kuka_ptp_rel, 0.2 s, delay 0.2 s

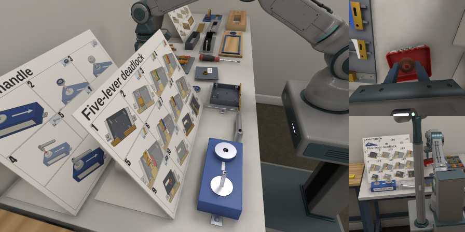R joints 3 55 3 57 -3 68 -12, 731 -19 58, 0 0 -100, -20 98 0, 41. Torso joints 487. Base. Camera 420 712 452, 21 -74 -64, -97 -26 -2

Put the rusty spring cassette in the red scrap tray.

PTP_REL {A1 -0.17, A2 1.34, A3 -0.04, A4 0.16, A5 -0.03, A6 -1.52, A7 0.17}
GRIP(30.8)
